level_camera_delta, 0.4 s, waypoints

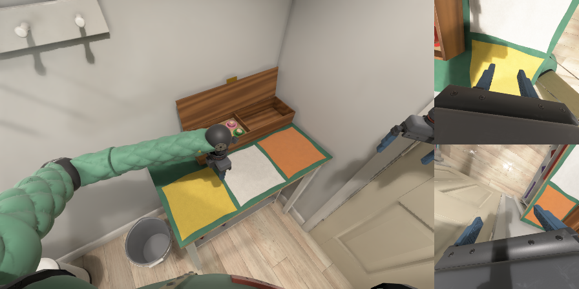R 558 474 355, -4 100 -3, -93 -2 36, 110. L 2 685 423, 0 100 0, 50 0 -87, 48. Base. Head 2 50. Camera 812, 0 77 64, 100 0 0

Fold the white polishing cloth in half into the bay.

R512532471496525503500 L500500500 B500500500
